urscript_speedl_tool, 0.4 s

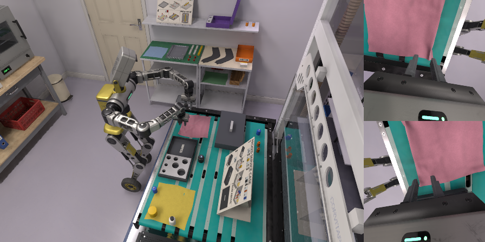R -44 1280 1221, 6 98 20, 97 0 -26, 32. L 3 1281 1398, -5 98 -20, -97 0 26, 32. Base. Camera 1370, -3 71 70, 100 4 0

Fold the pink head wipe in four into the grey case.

speedl(in_tool([0.004, 0.006, -0.009, 0.00, 0.00, 0.00]), a=5) # right
rq_move(181) # right
speedl(in_tool([0.002, -0.007, -0.009, 0.00, 0.00, 0.00]), a=5) # left
rq_move(181) # left
set_base([0.000, 0.000, 0.000])
